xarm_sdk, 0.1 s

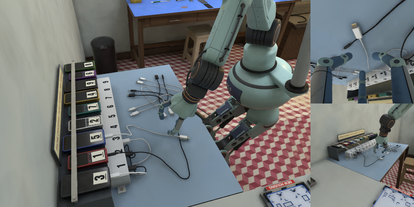R 464 280 62, 32 -22 -92, 93 28 25, 56, tips 0 -36 147, 31 18 147, -31 18 146. Base. Camera 659 833 672, -18 -73 -66, -97 24 0
arm.set_servo_cartesian([463.7, 280.0, 61.9, 164.5, 16.9, 102.0])
arm.set_gripper_position(332)
arm.move_thumb(0.0, -35.7, 146.5)
arm.move_index(30.9, 17.9, 146.5)
arm.move_middle(-31.0, 18.3, 146.2)
base.move(0.0, 0.0, 0.0)

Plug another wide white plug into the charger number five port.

arm.set_servo_cartesian([451.9, 288.7, 54.3, 167.4, 8.0, 87.6])
arm.move_thumb(0.0, -35.8, 146.5)
arm.move_index(31.2, 18.3, 146.2)
arm.move_middle(-31.0, 18.4, 146.1)
base.move(0.2, 0.0, 0.0)
